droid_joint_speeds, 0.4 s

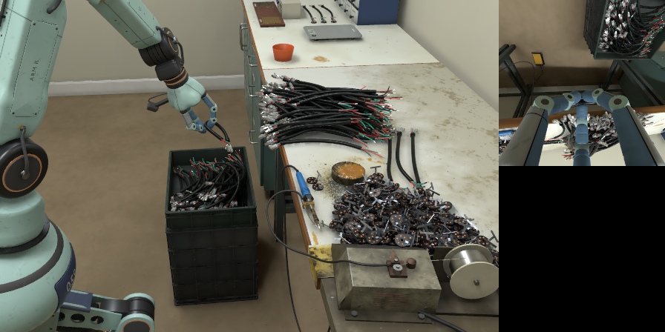R joints -49 8 122 -46 26 20, 349 325 802, 37 16 -92, 37 88 30, 8, tips 0 -10 146, 10 4 145, -13 8 146. Torso joints 76. Camera 380 -865 1411, 6 85 -53, 100 -8 -1

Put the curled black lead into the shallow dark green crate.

[-0.23, 0.49, -0.28, -0.26, -0.20, 0.40, 1.00, 0.000, 0.000, 0.000, 0.000, 0.000, 0.000, 0.000, 0.000, 0.000, 0.000]
